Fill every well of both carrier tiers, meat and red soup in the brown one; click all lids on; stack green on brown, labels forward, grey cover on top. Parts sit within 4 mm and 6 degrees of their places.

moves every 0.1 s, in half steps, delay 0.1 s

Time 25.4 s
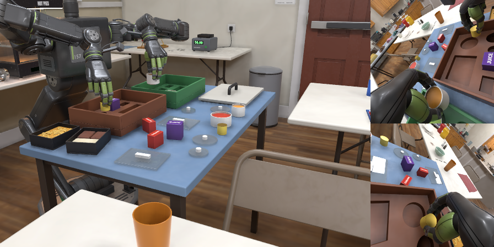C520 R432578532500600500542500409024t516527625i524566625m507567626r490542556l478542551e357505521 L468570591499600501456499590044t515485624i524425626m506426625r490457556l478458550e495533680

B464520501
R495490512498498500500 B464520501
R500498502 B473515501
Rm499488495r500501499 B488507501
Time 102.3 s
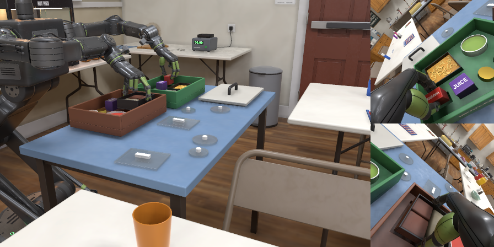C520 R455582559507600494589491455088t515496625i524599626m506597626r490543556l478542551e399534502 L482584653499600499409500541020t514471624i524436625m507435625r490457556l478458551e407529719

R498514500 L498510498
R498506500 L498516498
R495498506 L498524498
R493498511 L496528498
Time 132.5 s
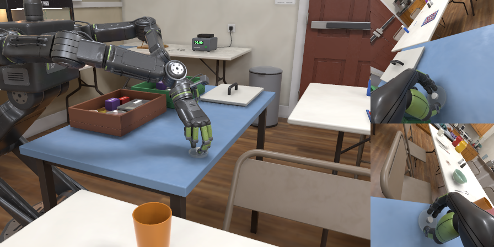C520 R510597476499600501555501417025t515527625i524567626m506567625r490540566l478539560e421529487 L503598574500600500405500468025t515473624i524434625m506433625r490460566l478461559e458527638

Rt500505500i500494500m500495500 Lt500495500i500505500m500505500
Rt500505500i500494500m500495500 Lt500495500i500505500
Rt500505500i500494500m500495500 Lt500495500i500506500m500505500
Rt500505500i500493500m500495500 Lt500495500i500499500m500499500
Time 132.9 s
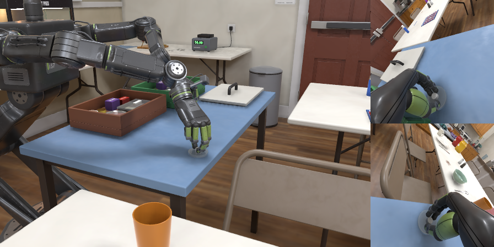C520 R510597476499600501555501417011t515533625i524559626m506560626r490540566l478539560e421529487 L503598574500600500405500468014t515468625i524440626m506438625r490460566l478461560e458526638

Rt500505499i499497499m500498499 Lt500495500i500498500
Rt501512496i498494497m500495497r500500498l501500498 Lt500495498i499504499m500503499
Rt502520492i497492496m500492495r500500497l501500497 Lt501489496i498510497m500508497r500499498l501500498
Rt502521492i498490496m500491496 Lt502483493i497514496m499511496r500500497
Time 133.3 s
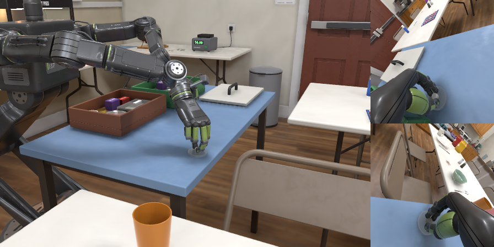C520 R510597476499600501555501417008t515535625i524556626m506559626r490540566l479539560e421529487 L503598574500600500405500468010t515464625i524440626m506438625r490460566l478461560e458526638

Ri498489496m499489495r500500497l501500497 Lt502481493r500500497l501500497
R498494500r500500497 L498496500i498511496r500500497
R496474502l500500498 L498488500r500500497l501500497
R489450505500496500500t502520492r500500497l500500498 L498478500r500500497
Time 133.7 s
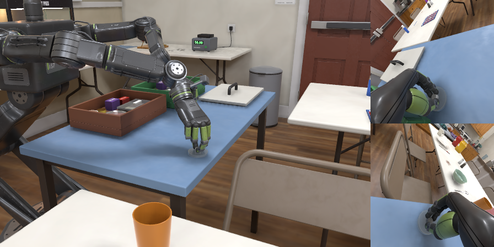C520 R510597476499600501555501417006t515536624i524556626m506558625r490540562l479539556e421529487 L503598574500600500405500468006t515464624i523443626m505441625r490460563l479461557e458526638

R468430515500486500500e469440465 L498466502r500500497l500500498
R443420524500474500500r500501497l500501498 L496458504r500500497l500500498
R422426536500462500500 L496448504
R407442545500454502500 L494442501r500499498l500499498
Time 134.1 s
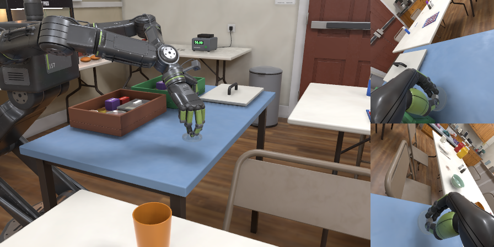C520 R504584479500600500564500423005t515536624i524555626m506558625r490540559l479540554e414517479 L503592574500600500405500468006t515464624i524444625m505441625r490460560l479461554e458523639

R398456550502448502500r500501498l500501498 L492436501
R394468553502444502500 L488438503
R390478557502442504500 L485444507r499499499l500499499
R390484557502442504500r499502499l500501499 L483454506
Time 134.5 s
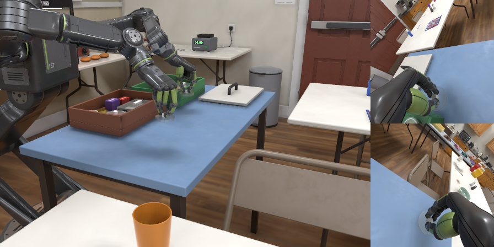C520 R483573489501600499588499452005t515536624i524555626m506558625r490542556l478541551e395509464 L501579574500600500405500468006t515464624i524444625m505441625r490459558l479460552e456517640

R394492555502442502500 L479470508
R400498552502446502500e427512466 L479482508r500499499l500499499
R423504540500460502500 L483498506
R449508527500474502500 L489508505
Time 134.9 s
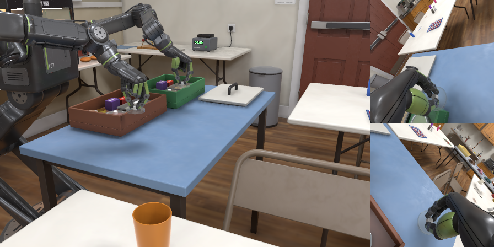C520 R460572500500600499600500492005t515536624i524555626m506558625r490543556l478542551e377511454 L497572576500600500405500468006t515464624i524444625m505441625r490459557l478459551e455513643

R474508515502486502500 L496508504
R491502507502494502500
hold
hold
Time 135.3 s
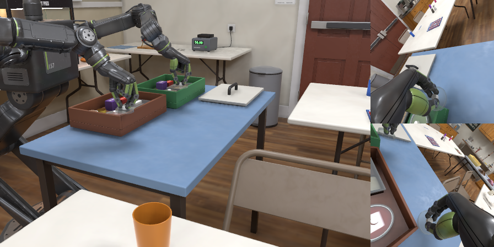C520 R453573504500600499600500505005t515536624i524555626m506558625r490543556l478542551e373513452 L496574576500600500405500468006t515464624i524444625m505441625r490458556l478458551e455513643

L498498502
B494503500
B483509500
B470516500
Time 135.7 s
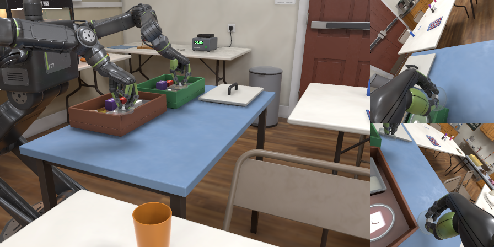C520 R452574504499600500600501505005t515536624i524555626m506558625r490543556l478542551e372513453 L495574577499600500405499468006t515464624i524444625m505441625r490458556l478458551e454513644

R491492509 B460521500
B452525500
B448528500
B449528500
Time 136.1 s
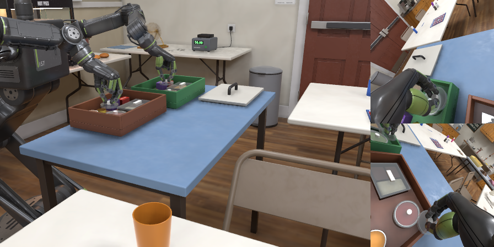C520 R436573519500600499600500505005t515536624i524555626m506558625r490543556l478542551e358512465 L479573592500600500405500468006t515464624i524444625m505441625r490458556l478458551e441513657

B453525499
B459521499
B469516500
B481510500
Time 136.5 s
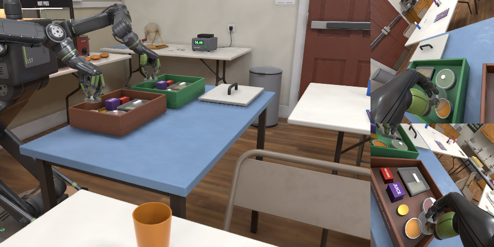C520 R419573534499600499600501505005t515536624i524555626m506558625r490543556l478542551e341513481 L463573607500600500405500468006t515464624i524444625m505441625r490458556l478458551e424514672

hold
hold
hold
hold
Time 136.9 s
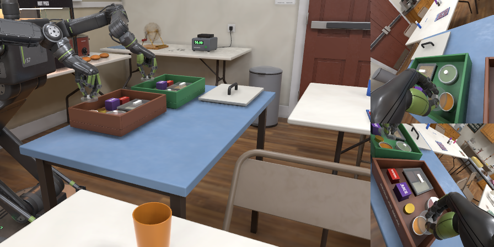C520 R417573536499600499600501505005t515536624i524555626m506558625r490543556l478542551e337513485 L461574608500600500405500469006t515464624i524444625m505441625r490458556l478458551e420514675

hold
hold
hold
hold
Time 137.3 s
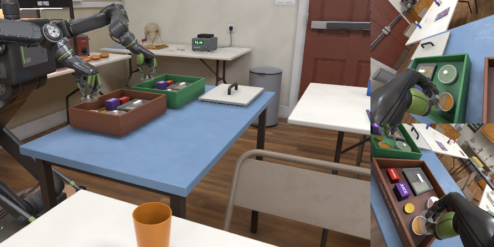C520 R417573536499600499600501505005t515536624i524555626m506558625r490543556l478542551e337513484 L460573608500600500405500469006t515464624i524444625m505441625r490458556l478458551e420513675

Lt501481493r500499499
hold
R496498502500500498500 L500498502498500502500
R492498501501500490500 L502498504495500508500
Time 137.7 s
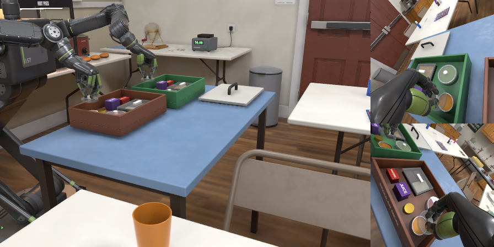C520 R417573536499600500600501505005t515536624i524555626m506558625r490543556l478542551e337513484 L460574608499600500405499469006t514464624i524444625m505441625r490457556l478458551e420514675

R490500499504500482500 L506504505495500514500
R488508499506498479500 L508516505492500517500
R488518499504498478500 L508526505492498515500
R492530499501500486500 L506532505
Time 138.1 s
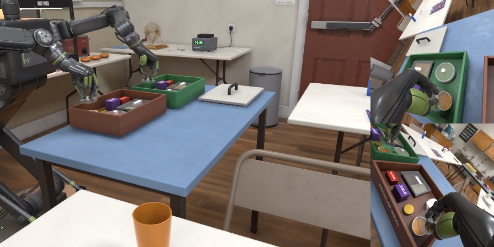C520 R416575535513599502599487506005t515536624i524556626m506558625r490543556l478542551e331517482 L462576608489599495406488469006t514464624i524444625m505441625r490457555l478458551e420516677

R496536502 L502536502500500502500
R498536502t501519493i497489496 L500534502
R498528502 L498528502
R502514502 L494514501
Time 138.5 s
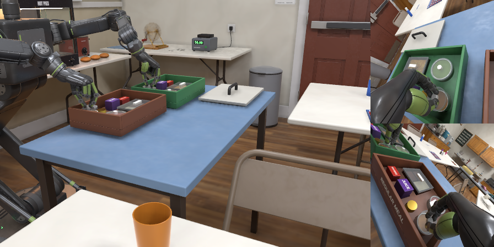C520 R416582535516599503598483505005t515536624i524555626m506558625r490543556l478542551e329522481 L462584609487599495406486468006t514464624i524444625m505441625r490457555l478458551e421520676

R506504505 L492504501
R506500503 L492500501
R506500501500500504500 L492502499501500494500
R508506501500500516500 L490506499506500483500
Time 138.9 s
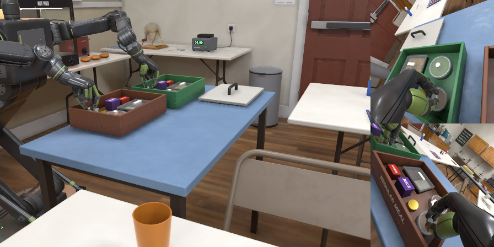C520 R417584535516599503599484505006t515536624i524555626m506558625r490543556l478542551e331523481 L461586608488599495406486468006t514464624i524444625m505441625r490457555l478458551e421521676

R506512503500500524500 L490512499508500477500
R502518502498500518500e531480511 L494520499506500484500
R500526502499500510500 L498524502503500494500
L500524502
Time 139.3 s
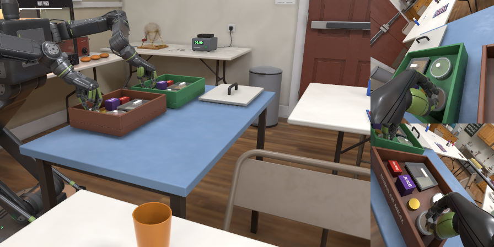C520 R418585536505600503600495505005t515536624i524555626m505558625r490543556l478542551e337519483 L460587608500600498405500468006t514464624i524444625m505441625r490457555l478458551e421521675

R498524500t503520493m500490496 L500524502
R498524500 Lt503481493m500509496
hold
R498522500t502513495i498493497m500493497 L500520502t502488496i499506498m500506498
R498514500t500503499i500498499m500498499 L500514502t500497499i500502499m500502499
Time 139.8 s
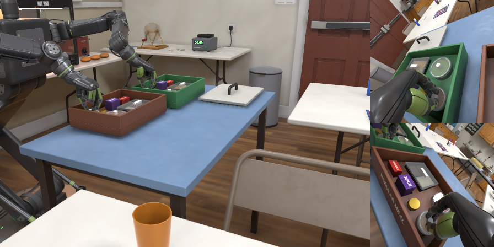C520 R418585536503600503600496505005t514536624i524555626m505558625r490543556l478542551e337518483 L460587608501600498405501468006t514463624i524444625m505441625r490457555l478458551e421521674

R498508500t500498500i500501500m500501500 L502508502t500502500i500498500m500498500
R498500502t500496500i500503500m500504500 L500502502t500504500i500496500m500496500
R498490502t500493500i500509500m500507500r500499501l500500501 L500492502500500500500t500507500i500492500m500493500r500500501l500500501
R500472504t500492500i499511499m500509500r500498504l500498504 L500478504t501508500i500491500m500493500r500501504l500502504
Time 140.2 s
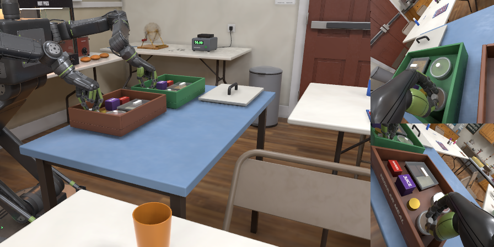C520 R418585536502600503600498505009t515534624i524557626m505560625r490543556l478542551e337518483 L460587608500600499405500468009t514465624i524442625m505439625r490457555l478458551e421521674

R509456513498504498500t500495501i500508500m501504500l500499503 L495464508500504500500i500494500m501498500r500503505l501503504
R531450533498510500500t500498500i500503500r500498506l501499504 L486456523500512500500i500498500r500502506l500501503
R557454552498516502500i500499500m501498500r500500504 L480456540500520500500t501500500l501502503
R577464568498522500500r500500504l501498504e606452565 L476462562500532500500l501502503
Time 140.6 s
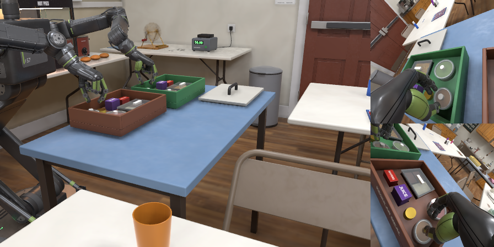C520 R423577540502600502600498500024t514528624i524567625m506567625r490541561l478541555e341514485 L458580611501600499403500474023t515472624i524434625m506434625r490460561l478460555e420517678

R587474577498526500500m500499500r500501503e614458582 L468472577500542500500r500500502l501501503
R590480582498528500500r500500502l501499503e611470592 L461480582500546500500r500500502
R590486582498528500500r500500502e604484601 L459486582502546500500r500500502
R590492580498528500500e595494608 L462492580502546500500r500500502l500500501
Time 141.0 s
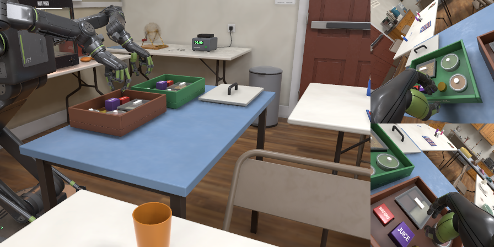C520 R442572556501600501598499481022t515528624i524565625m506565625r490541565l479539559e364505502 L452574627501600499400501505022t515472624i524434625m506435625r490460564l479461558e412515701

R589494577498526500500r500499501l500500501 L462498577502544502500l500500501
R583498573498526498500 L467500567500540502500
R572504564500522498500 L472506555500534500500
R552508544500516498500 L480508538502524500500
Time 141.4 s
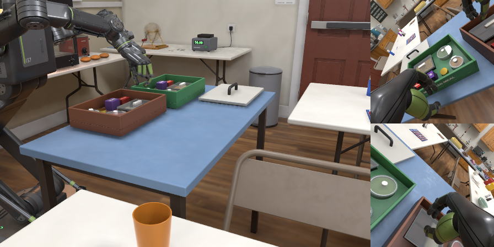C520 R461572573500600500592500462022t515528624i524565625m506565625r490540566l479539560e383506526 L445574643500600499407500536022t515472624i524434625m506435625r490460566l479461559e396521723

R532508523500510498500 L486508521502514500500
R513504507 L493504507
hold
R498498498
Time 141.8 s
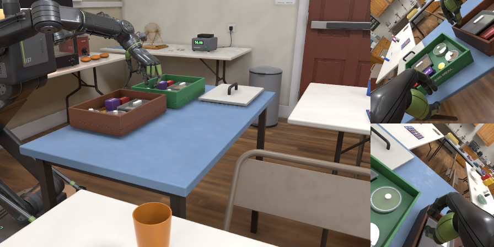C520 R467573579500600500590500456022t515528624i524565625m506565625r490540566l479539560e389510537 L442576648500600500410500544022t515472624i524434625m506435625r490460566l479461559e389525729

hold
B502501500
B509507500
B521517500
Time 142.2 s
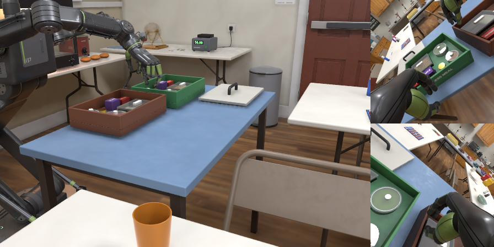C520 R467573579500600500590500456022t515528624i524565625m506565625r490540566l479539560e389510537 L443576648500600500410500544022t515472624i524434625m506435625r490460566l479461559e389525729

B533526500
B540531501
B541532501
B536528500
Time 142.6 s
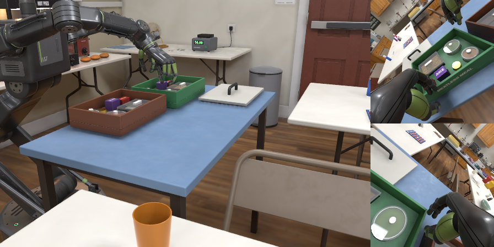C520 R485574587500600500590500456022t515528624i524565625m506565625r490540566l479539560e404510544 L460576656500600500410500544022t515472624i524434625m506435625r490460566l479461559e404525735

B527521500
B514511500
hold
hold
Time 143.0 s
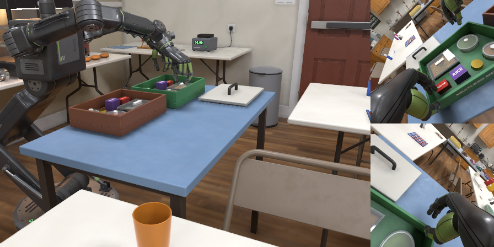C520 R497574592500600500590500456022t515528624i524565625m506565625r490540566l479539560e418509549 L472576661500600500410500544022t515472624i524434625m506435625r490460566l479461559e418525742

R496498498500500500500
hold
hold
hold
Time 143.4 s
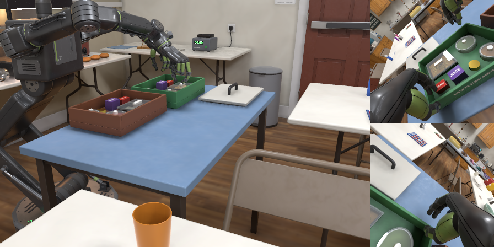C520 R496574591500600500590500456022t515528624i524565625m506565625r490540566l479539560e418510550 L471576660500600500410500544022t515472624i524434625m506435625r490460566l479461559e417525742

hold
hold
hold
R498500500 L498500500
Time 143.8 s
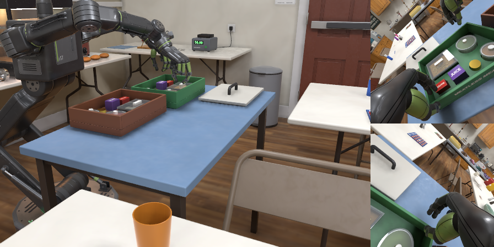C520 R496573591500600500590500456022t515528624i524565625m506565625r490540566l479539560e418510550 L471576660500600500410500544022t515472624i524434625m506435625r490460566l479461559e417525742

R502512504 L504512500
R503526506 L508524501
R502536504 L504532500
R498540500 L498536500500502500500
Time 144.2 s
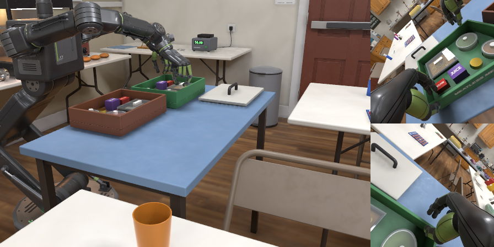C520 R497578592500600500590500456022t515528624i524565625m506565625r490540566l479539560e419512551 L472580661500600500410500544022t515472624i524434625m506435625r490460566l479461559e418526741

R496536500 L496534500
R496528500 L498526500
R496514500 L498514498
R498504498
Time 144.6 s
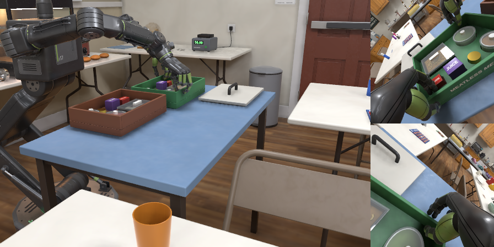C520 R497585592500600500590500456022t515528624i524565625m506565625r490540566l479539560e420516552 L472587661500600500410500545022t515472624i524434625m506435625r490460566l479461559e418528741

hold
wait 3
R496496498
R496496496
hold
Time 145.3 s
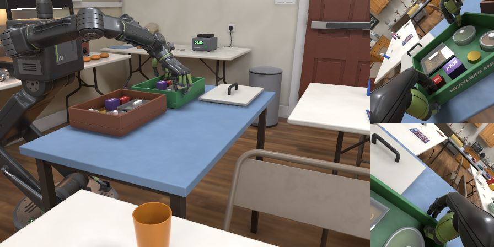C520 R497585592500600500590500456022t515528624i524565625m506565625r490540566l479539560e420516552 L472587661500600500410500545022t515472624i524434625m506435625r490460566l479461559e418528741

R498498498
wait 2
Rt500504500i500496500m500495500 Lt500497500i500504500m500504500
hold
Ri500496500m500495500 Li500505500m500504500
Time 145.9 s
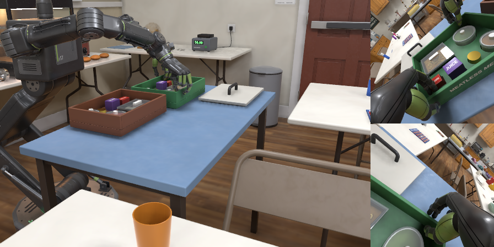C520 R497585592500600500590500456021t515528624i524565625m506564625r490540566l479539560e420516551 L472587661500600500410500545021t515471624i524435625m506435625r490460566l479461559e418528741

Rt500503500i500496500m500495500 Lt500497500i500505500m500504500
Rt500503500i500496500m500495500 Li500505500m500504500
Rt500503500i500495500m500495500 Li500505500m500504500
Rt500503500i500495500m500499499 Lt500497500i500505500m500505500
